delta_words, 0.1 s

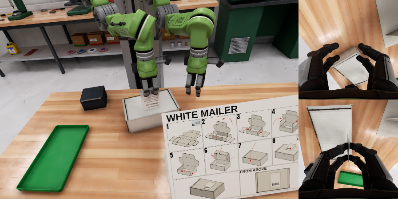R -39 409 543, 0 100 0, 22 0 -98, 0, tips 18 -4 145, 18 6 145, -18 5 146, -18 -5 146. L 147 430 571, 0 100 0, -41 0 -91, 47, tips 19 32 147, 18 -31 147, -18 -31 146, -18 31 147. Base. Camera 601, -6 63 77, 99 10 0

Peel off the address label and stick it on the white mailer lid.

R left 1 down 14 away 8t500523485i500468478m500464473r500538471 L right 1 close 1i500500500m500500500r500500500 B500500500
